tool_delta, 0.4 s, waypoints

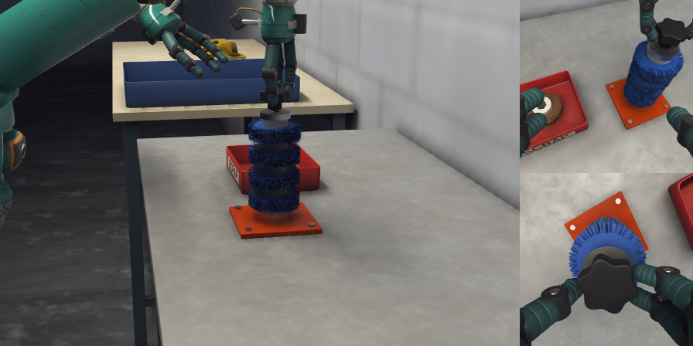R 30 233 1227, -1 100 0, 26 0 97, 38, tips 0 -28 145, 12 29 146, -12 26 147. L -96 206 1357, 74 65 -19, -24 0 -97, 104, tips 0 61 146, 12 -60 147, -12 -60 147. Base. Camera 464, 0 29 96, 100 0 0

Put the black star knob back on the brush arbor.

R500499498500500441510t500494500i500506500m500507500 L500500500500500500501t500500500i500500500m500500500 B500500500
